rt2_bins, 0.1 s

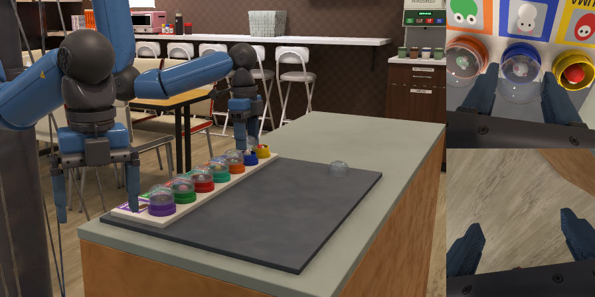R 515 -251 939, 0 0 -100, 56 83 0, 94. L 398 374 881, 7 0 -100, -1 100 0, 52. Base. Camera 1062 -728 1226, -54 80 -27, 83 56 -1

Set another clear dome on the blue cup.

0 128 128 128 128 128 128 0 128 128 127 128 128 128 121 128 128 128
